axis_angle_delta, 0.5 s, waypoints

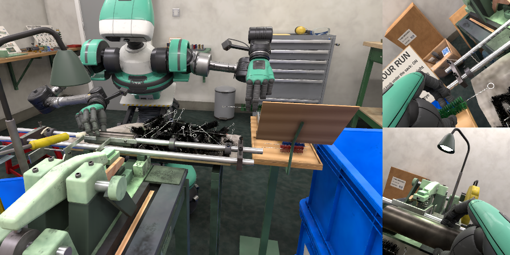R 638 14 765, 61 37 -71, 78 -8 63, 41, tips 15 20 124, 23 73 125, 7 79 125, -10 41 61, -21 40 55. L 580 483 857, 0 2 -100, -100 10 0, 19, tips 15 -29 124, 24 -63 125, 6 -64 125, -10 -42 56, -22 -41 51. Base. Camera 1318 376 1092, -92 -10 -39, -10 99 -1

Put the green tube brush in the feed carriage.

right position: 0.1 -0.1 -0.4; rotation: -0.04 0.99 -0.11 0.7; gripper: 2.7; thumb: 0.0 0.6 -0.1; index: 0.0 -0.2 0.0; middle: 0.0 -0.3 0.0; ring: 0.0 0.0 0.0; little: 0.0 0.0 0.0
left position: 4.0 -12.1 0.5; rotation: 1.00 -0.05 -0.07 6.1; gripper: 0.4; thumb: 0.1 -1.2 -0.3; index: -0.1 0.6 -0.2; middle: 0.0 0.4 -0.2; ring: 0.0 0.0 0.0; little: 0.1 0.1 0.0
base: 0.0 0.0 0.0
